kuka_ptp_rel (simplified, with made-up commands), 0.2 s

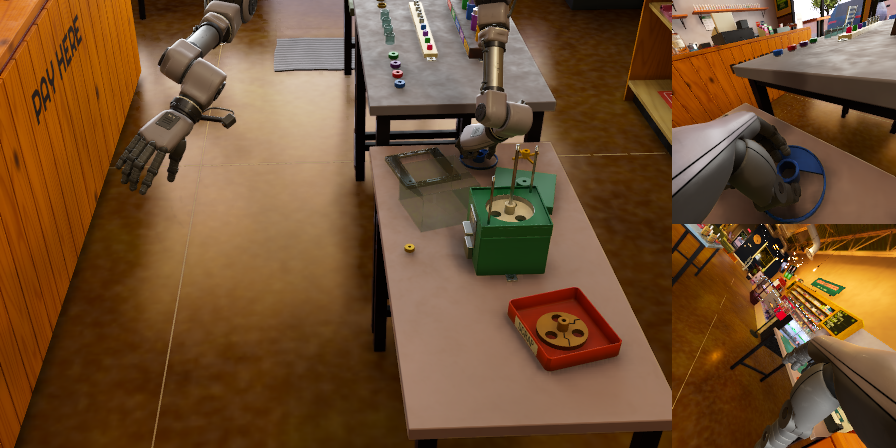R joints 25 6 67 156 37 -161, 685 -274 284, 31 -29 -90, 92 -15 37, 96, tips 15 -12 123, 26 105 124, 5 106 125, -16 106 122, -40 102 103. L joints -21 14 66 45 -82 -116, 2 318 24, -39 10 -91, 25 97 0, 37, tips 15 -21 124, 23 -74 125, 5 -73 125, -11 -40 66, -27 -38 59. Torso joints 672. Base. Camera 1970 385 1179, -79 -18 -58, -22 98 -1

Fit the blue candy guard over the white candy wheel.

L: GRIP(30.0)
L: SET_thumb({thumb_x 0.0, thumb_y -2.5, thumb_z 0.0})
L: SET_index({index_x -0.3, index_y 2.7, index_z 0.0})
L: SET_middle({middle_x 0.0, middle_y 2.7, middle_z 0.0})
